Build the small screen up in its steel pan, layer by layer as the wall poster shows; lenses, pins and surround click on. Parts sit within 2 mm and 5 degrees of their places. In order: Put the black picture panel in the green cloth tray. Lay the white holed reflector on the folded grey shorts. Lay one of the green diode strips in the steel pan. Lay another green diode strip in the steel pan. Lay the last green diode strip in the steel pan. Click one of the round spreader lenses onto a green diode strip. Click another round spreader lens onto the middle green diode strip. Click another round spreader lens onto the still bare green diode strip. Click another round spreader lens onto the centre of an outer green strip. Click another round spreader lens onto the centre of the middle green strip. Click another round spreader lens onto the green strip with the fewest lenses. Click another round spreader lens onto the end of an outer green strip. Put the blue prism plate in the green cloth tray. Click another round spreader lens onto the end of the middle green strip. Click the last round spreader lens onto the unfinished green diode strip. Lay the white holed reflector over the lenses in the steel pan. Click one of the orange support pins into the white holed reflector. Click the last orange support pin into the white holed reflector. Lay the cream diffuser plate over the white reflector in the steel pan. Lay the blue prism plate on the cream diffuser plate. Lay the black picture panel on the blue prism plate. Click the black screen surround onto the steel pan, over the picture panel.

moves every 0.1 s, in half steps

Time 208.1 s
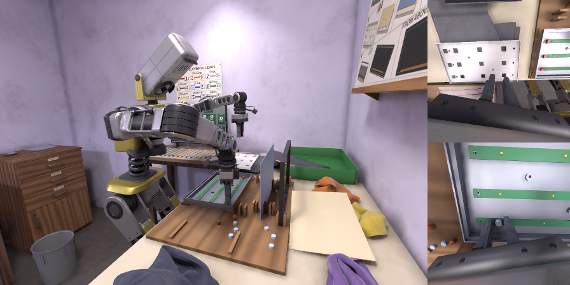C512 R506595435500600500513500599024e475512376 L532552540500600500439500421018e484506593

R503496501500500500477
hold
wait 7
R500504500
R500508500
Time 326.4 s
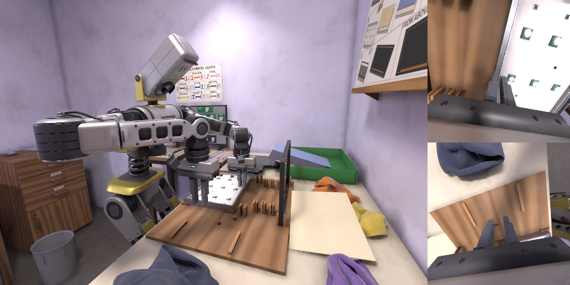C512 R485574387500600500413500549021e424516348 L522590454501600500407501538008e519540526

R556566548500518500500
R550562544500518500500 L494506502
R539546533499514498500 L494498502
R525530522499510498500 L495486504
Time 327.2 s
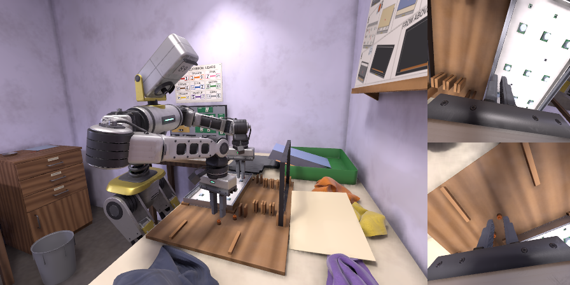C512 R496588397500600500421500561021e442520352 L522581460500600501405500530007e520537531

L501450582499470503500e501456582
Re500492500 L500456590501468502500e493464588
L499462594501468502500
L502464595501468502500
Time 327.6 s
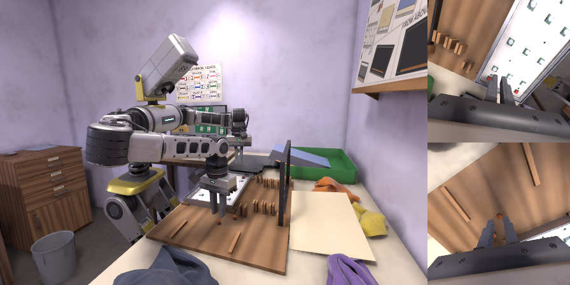C512 R496588397500600500421500561021e442519352 L522571479499600500400499508007e518530550

L503466597503468501500e470470587
L503464597503470501500e463458590
L503462597500470500500e454464585
L504462594500468500500e449474579
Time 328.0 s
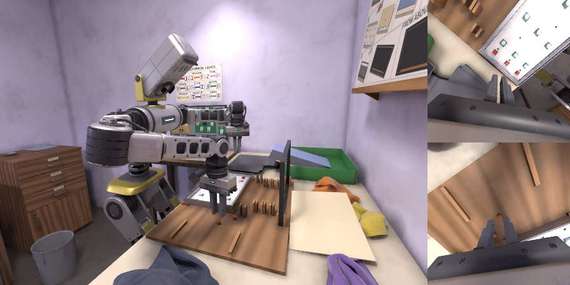C512 R496588397500600500421500561021e442519352 L522563499499600500401499485007e510523569

L504462590502468499500
L503464582502472499500
L501470563500478500500
L500480541500486500500
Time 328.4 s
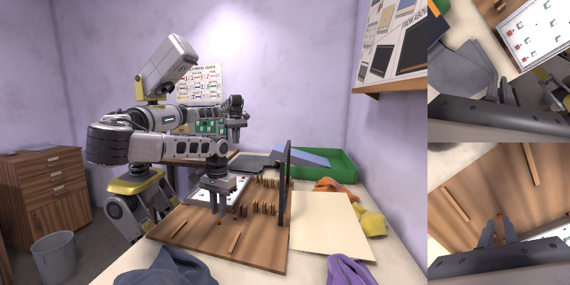C512 R496588397500600500421500561021e442519352 L523555516500600500406500465007e500519582

L502490519502492499500
hold
hold
hold
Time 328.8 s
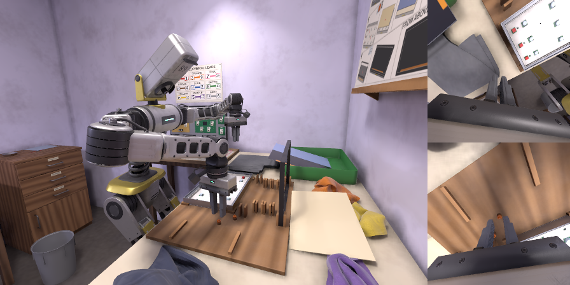C512 R496588397500600500421500561021e442519352 L523554519500600500408500461007e498519584

R501506502
R501512502
R500518500
R498522501
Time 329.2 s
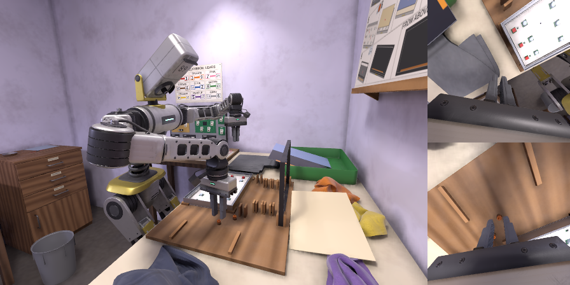C512 R496590397500600500421500561021e443520352 L523554519500600500408500461007e498519584

R499522503
R500516500
R500512500
R500508500
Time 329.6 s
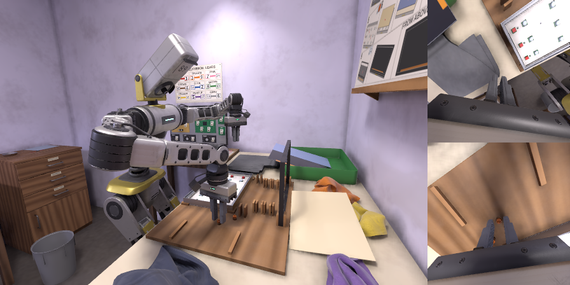C512 R496594398500600500421500561021e443522352 L523554519500600500408500461007e498519584

R500504500
hold
R500500500500500500479
hold
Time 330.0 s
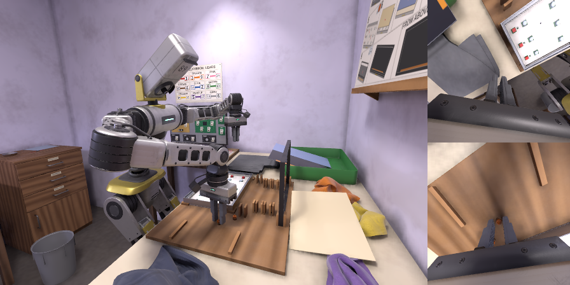C512 R496595398500600500421500561011e443522352 L523554519500600500408500461007e498519584

hold
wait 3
R500498500
R500494500
R498486505502502499500
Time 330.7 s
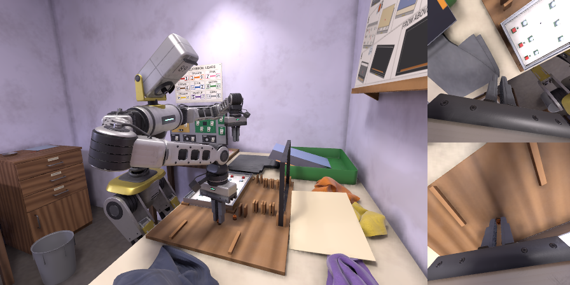C512 R496594398500600500421500561010e443522352 L523554519500600500408500461007e498519584

R497474523502506499500
R495466544500512500500
R495464568500518500500
R492466586500522500500
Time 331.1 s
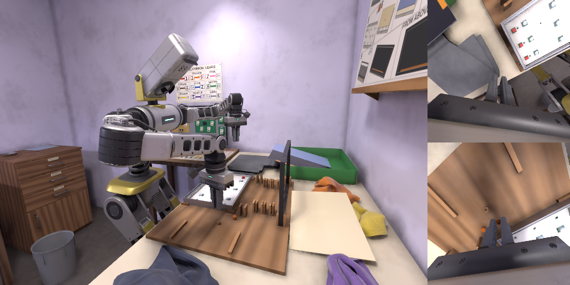C512 R495587409501600500428500569010e447520354 L523554519500600500408500461007e498519584

R490472598500524500500
R490480602501524502500e572494541
R492484602503524501500e574494551
R492488602502526499500e573498558
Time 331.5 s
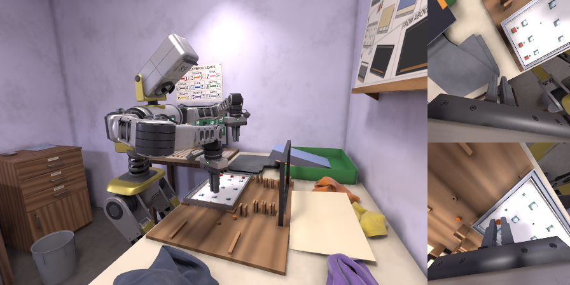C512 R493582430500600501441500581010e462519363 L523554519500600501408500461007e498519584

R490494602500526500500e575498568 L500500500
R489502601500526500500e571502574
R492516586500526500500e556516569 Le501498502
R493524569501522502500
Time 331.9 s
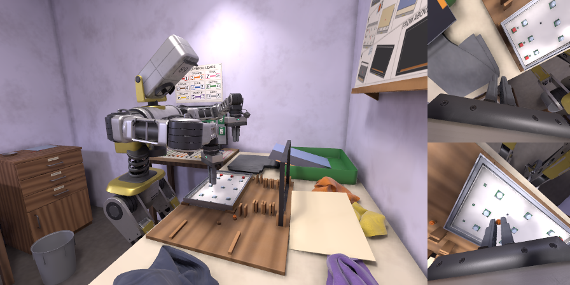C512 R491584450500600500457500590010e477520378 L523554519500600500408500461007e498519583

R494526542501514502500
R497524519500506500500
R499514507
hold
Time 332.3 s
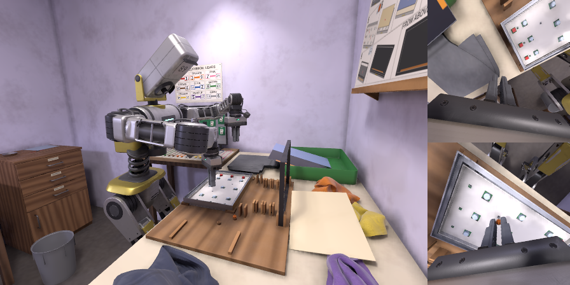C512 R491588454500600500462500592010e480524384 L523554519500600500408500461007e498519584

hold
hold
R501506497
R501514497500502500500
R502522499
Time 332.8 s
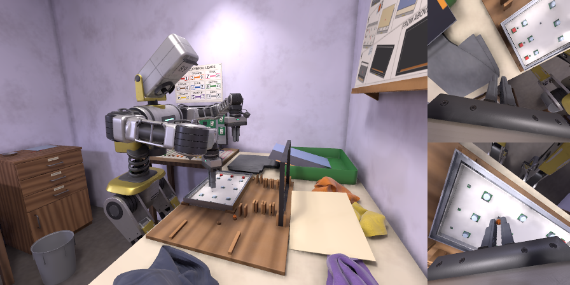C512 R491590454500600500462500593010e480524384 L523554519500600500408500461007e498519584

R502526499
R500526500
R500522500
R500522500
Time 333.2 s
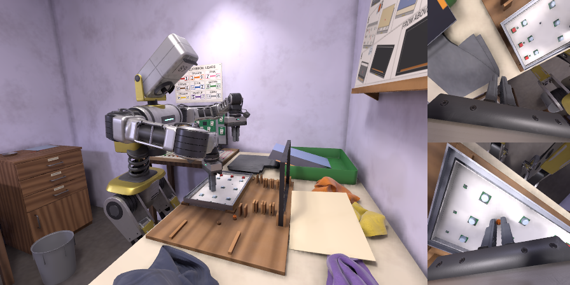C512 R491594454500600500462500593010e480527384 L523554519500600500408500461007e498519584

R500522500
R502514499
R502508499
R502502499
R500496500
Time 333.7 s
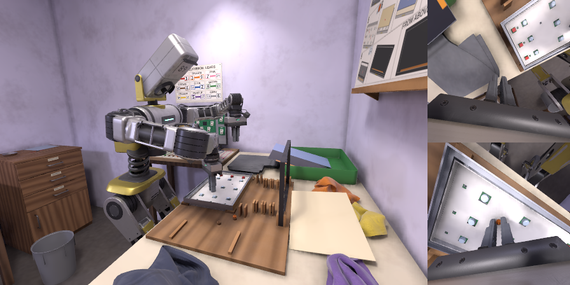C512 R491594454500600500462500593010e480527384 L523554519500600500408500461007e498519584

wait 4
R500500500
hold
hold
hold
R500500500500500500511
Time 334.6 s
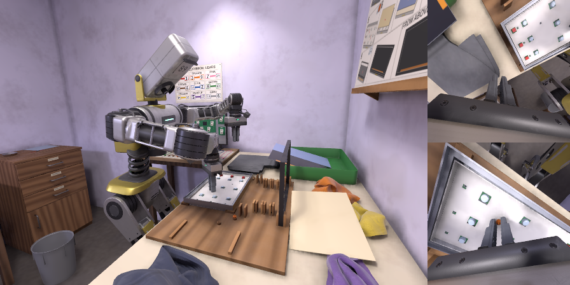C512 R491594454500600500462500593010e480527384 L523554519500600500408500461007e498519584

hold
hold
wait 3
R499496498
R500484496
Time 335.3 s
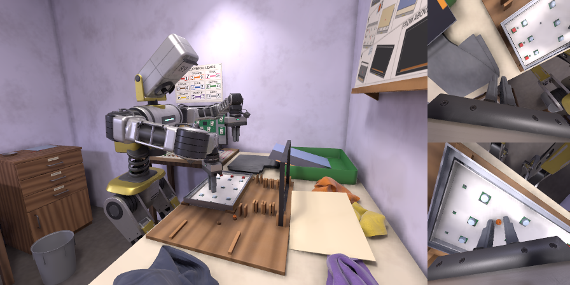C512 R491594454500600500462500593021e480527384 L523554519500600500408500461007e498519584

R505472487
R510462467
R513460444
R518472420
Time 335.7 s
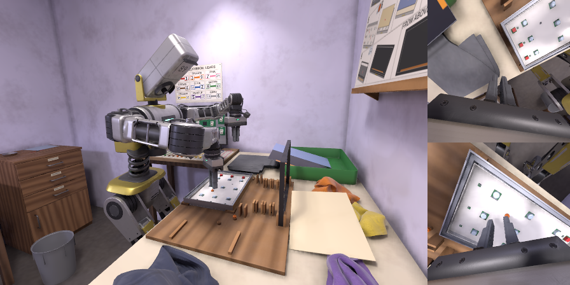C512 R493587447500600500462500593021e477523378 L523554519500600500408500461007e498519584

R524486405503498501500
R528496398
R531500397500500500500
R535502400
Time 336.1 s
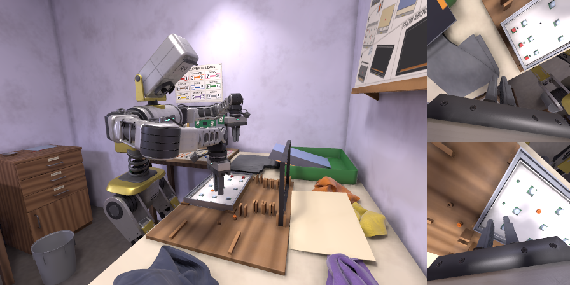C512 R498585426500600501462499592021e463521363 L523554519500600500408500461007e498519584

R541504404
R546510410497500499500
R541516423
R531516445
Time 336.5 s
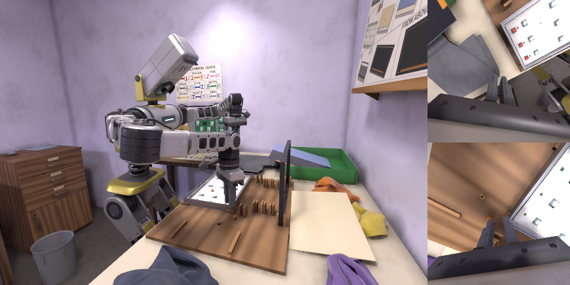C512 R507587407500600500462500592021e455521358 L523554519500600500408500461007e498519584

R521512467
R510506487
hold
hold
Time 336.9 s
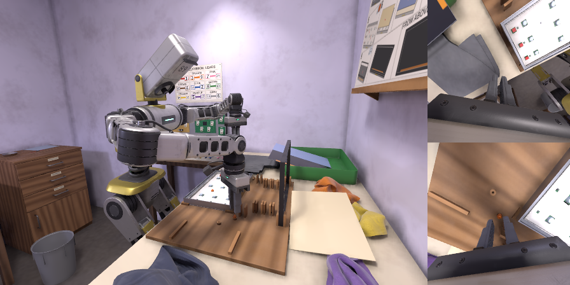C512 R510588403500600500462500592021e455522358 L523554519500600500408500461007e498519584

hold
R500506500
R499512503
R497520503e506500504
R499522503
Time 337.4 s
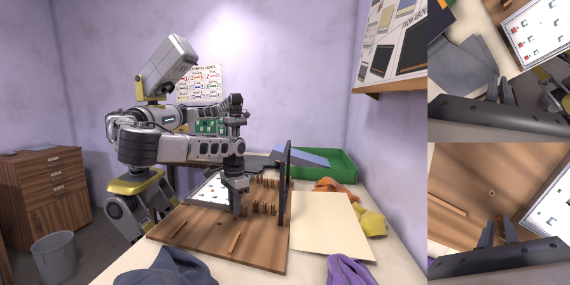C512 R509591403500600500462500592021e455522358 L523554519500600500408500461007e498519584

R501520502
R500516500
R500512500
R500508500
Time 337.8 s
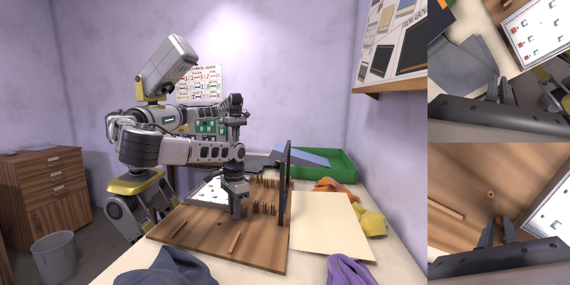C512 R509594404500600500462500592021e455523358 L523554519500600500408500461007e498519584

hold
hold
R500500500500500500479
hold
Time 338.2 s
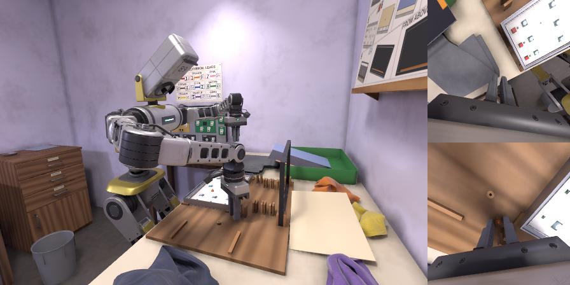C512 R509595404500600500462500592020e456523358 L523554519500600500408500461007e498519584

hold
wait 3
R500498500
R498492501
R495482504500502500500
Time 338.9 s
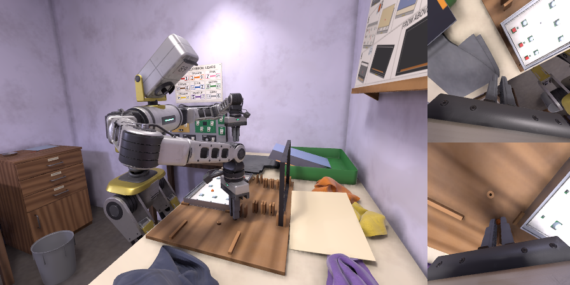C512 R509594404500600500462500592010e455523358 L523554519500600500408500461007e498519584

R485468515498508501500
R477458532498514501500
R472458556499522503500
R473462577499528503500
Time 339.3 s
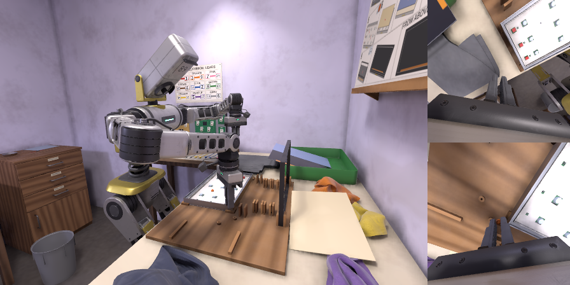C512 R505586410500600499471500596010e457520359 L523554519500600500408500461007e498519584

R482470593499534503500
R495480603499536503500
R505486607500534500500
R512490608500534500500e571494574
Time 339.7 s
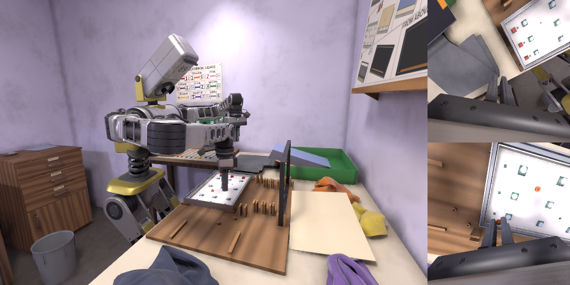C512 R503581432498600499496501600010e470519369 L523554519500600501408500461007e498519584

R518494608500534500500
R525498607501532497500
R527506606501532497500
R529512603501532497500
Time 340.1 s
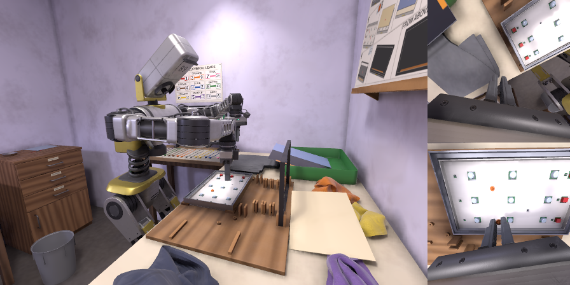C512 R508581455499600499520502598010e483520388 L523554519500600501408500461007e498519584

R528522590501530497500
R524530570503524497500
R517528543503516497500
R509522520502508499500
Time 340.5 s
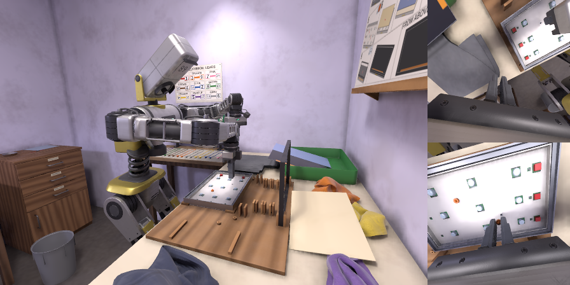C512 R513586470500600500537500593010e489523403 L523554519500600501408500461007e498519584

R503512507
R501504502
hold
hold
R502508499
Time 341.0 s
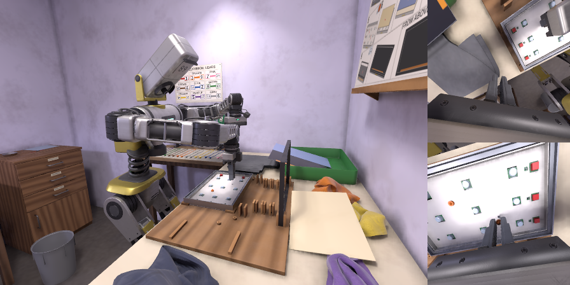C512 R513588471500600500538500592010e489524404 L523554519500600500408500461007e498519584

R502516499
R500522500
R500526500
R500526500
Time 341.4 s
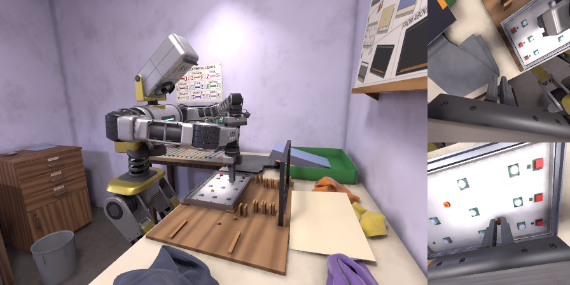C512 R513592471500600500538500592010e489527404 L523554519500600500408500461007e498519584

R500524500
R500524500
R500524500
R500514500
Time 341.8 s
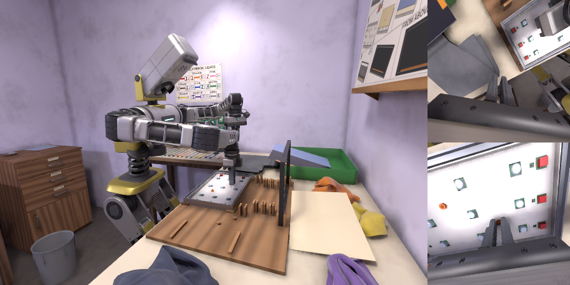C512 R513594471500600500538500592010e488528404 L523554519500600500408500461007e498519584

R500508500
R500502500
R500498500
R500496500
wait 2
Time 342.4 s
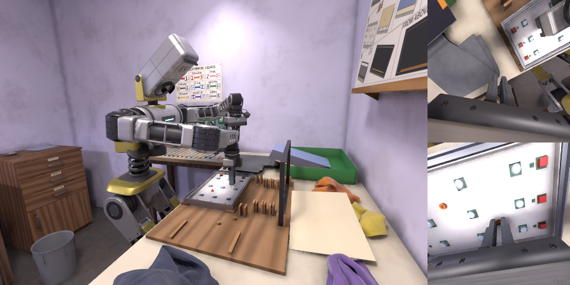C512 R513594471500600500538500592010e488528404 L523554519500600500408500461007e498519584

R500500500
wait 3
R500500500500500500511
hold
hold
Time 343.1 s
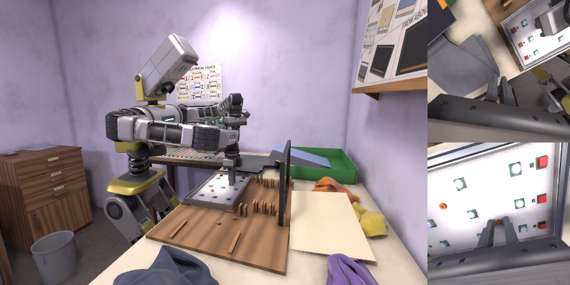C512 R513594471500600500538500592021e488528404 L523554519500600500408500461007e498519584

hold
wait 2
R499496498
R498484496
R495472489499498498540
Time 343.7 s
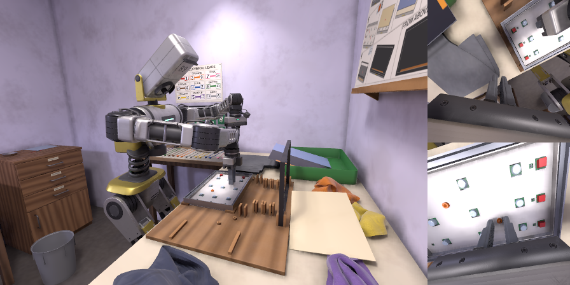C512 R513592470500600500538500593021e488527404 L523554519500600500408500461007e498519584

R487460471500492496540
R476456449502486495540
R464460428502484495540
R459468415500482496540
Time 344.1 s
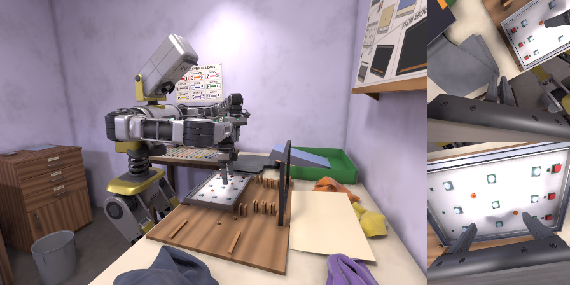C512 R507583458504600501529498596110e485522391 L523554519500600500408500461007e498519584

R458476409500484496500
R457480407500484496500
R455484406500486496500
R454484404499486498500
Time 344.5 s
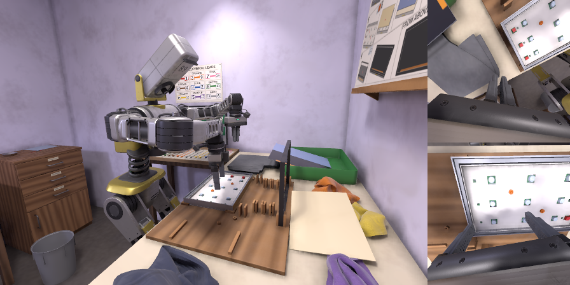C512 R498579439508600503517496598110e472519372 L523554519500600500408500461007e498519584

R456486404499486498500
R457486405499486498500
R457488405499488498500e393488435
R457486405499488498500
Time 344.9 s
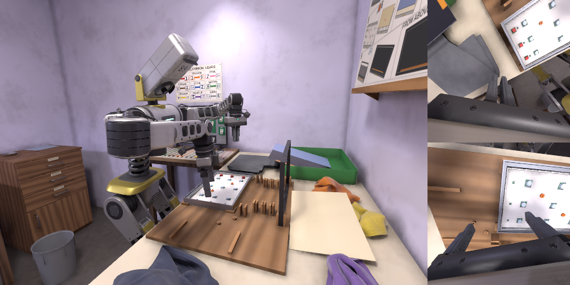C512 R489576418510599503508496600110e451517355 L523554519500600500408500461007e498519584

R456486404501486497500
R456488404501486497500
R457486405498486496500
R457486407498486496500
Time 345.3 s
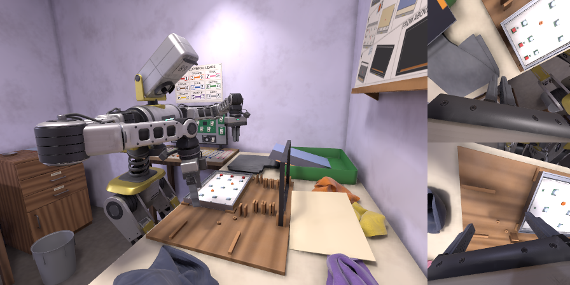C512 R479573398512599505497495600110e422517347 L523554519500600500408500461007e498518584

R457486405499486498500
R458486403499486498500
R459484405498486496500
R458484405498484496500e410510528
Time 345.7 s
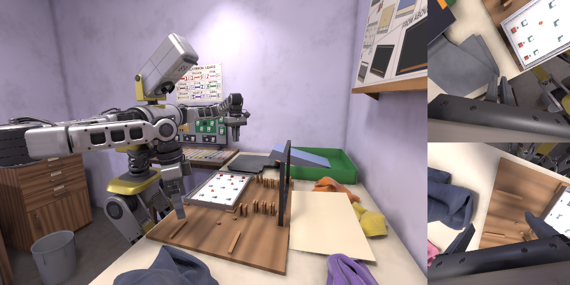C512 R470570378514599506486496599110e397518350 L523554519500600500408500461007e498518584

R458484405499482498500e423512529
R457484405499482498500e436514528
R457482405498482496500
R457484405498482496500
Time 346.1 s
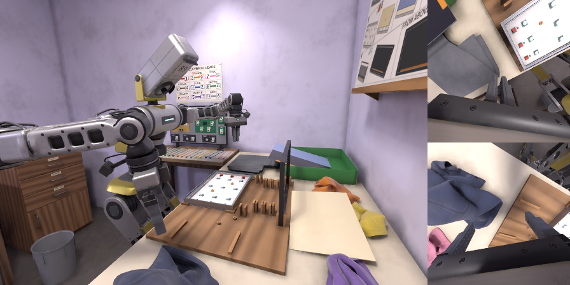C512 R461566357516598508473496596110e382520356 L523554519500600500408500461007e498519584

R458484405499482498500
R458486405499480498500
R457488407498478496500e490506507
R456490408498478496500e493510505
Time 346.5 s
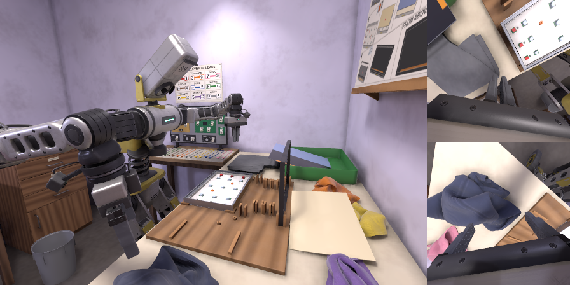C512 R452563337517598511459497591110e377521359 L523554519500600500408500461007e498519584

R457490412498480496500
R464494422499482498500
R473498442499486498500
R485498465497492499500
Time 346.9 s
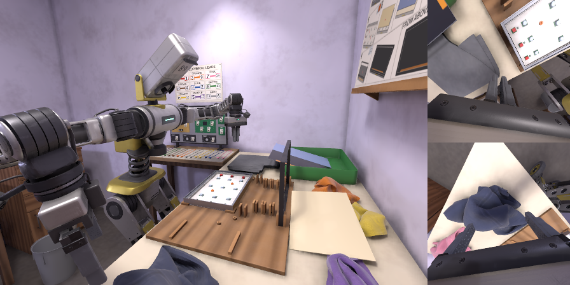C512 R444562322518598513449498586110e378521358 L523554519500600500408500461007e498518584

R494500485498496501500
hold
hold
hold
B500500502
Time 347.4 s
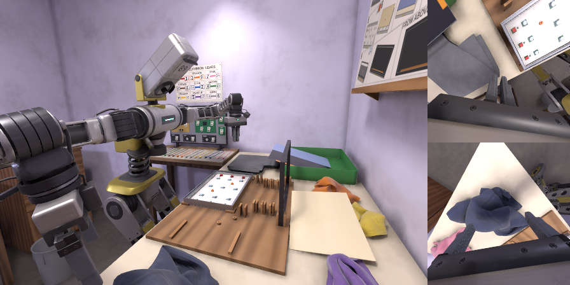C512 R444562321517598513448498585110e378521358 L523554519500600500408500461007e498518584

B500500510
B501500523
R502500499 B501500537
R504500500 L501500502 B501500549
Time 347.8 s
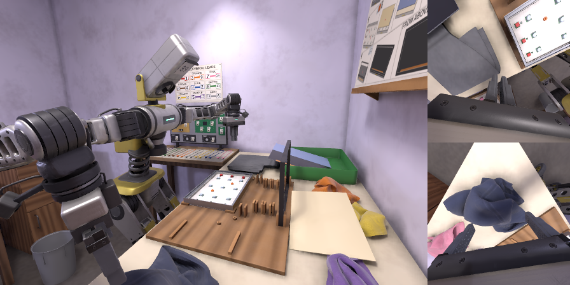C512 R454562323516598513443498582110e386521355 L521554525500600501410500456007e492518588

L499500503 B502500559
B502500567
R502500501 B502500573
B502500576
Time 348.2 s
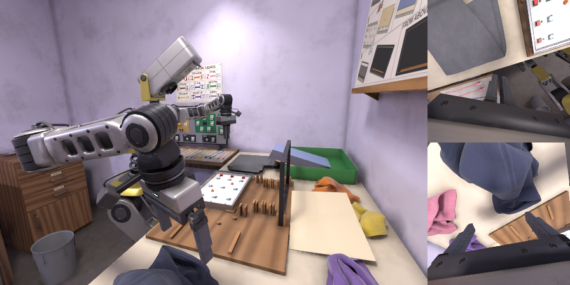C512 R485562332513598516428498569110e412521351 L510554544500600500421500439007e470518600

B502500576
B502500574
B502500569
B502500562
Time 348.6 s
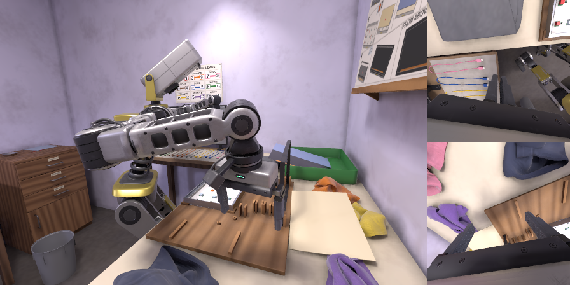C512 R516562350509598519415498552110e441521352 L495554562500600500436500423007e443518608

B502500553
R498500498 B501500541
B501500528
B501500514
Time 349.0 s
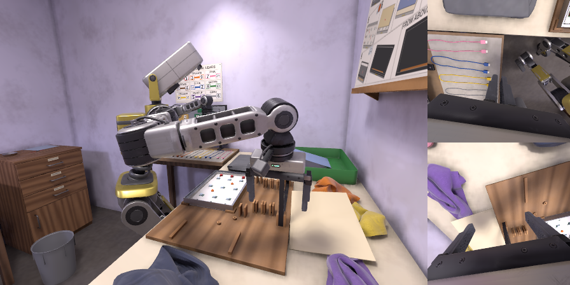C512 R532562363507598520409498540110e457521356 L484554570500600500446500416007e427518609

R498500498 L502500498
hold
hold
hold
